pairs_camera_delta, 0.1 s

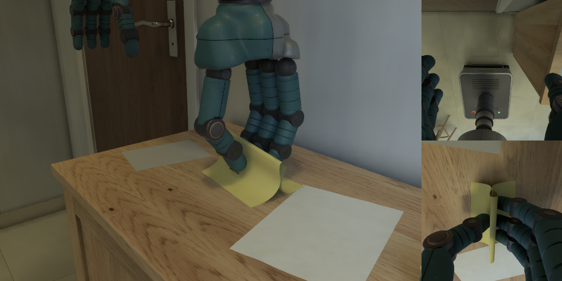R 55 23 634, 3 94 34, 83 -21 52, 0, tips 0 -15 231, 37 15 234, 0 13 233, -37 16 235. L -247 -239 960, 1 94 34, 61 26 -75, 202, tips 0 120 232, 37 -117 234, 0 -117 234, -37 -117 234. Camera 279, -2 -94 -34

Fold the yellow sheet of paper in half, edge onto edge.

R: position x=-1 y=-4 z=-2 thumb thumb_x=+0 thumb_y=+4 thumb_z=-2 index index_x=+0 index_y=+1 index_z=+0 middle middle_x=+0 middle_y=-6 middle_z=-2 ring ring_x=+0 ring_y=+0 ring_z=+0 | L: position x=+0 y=+0 z=+0 rotation rx=+0.0 ry=+0.0 rz=-0.1
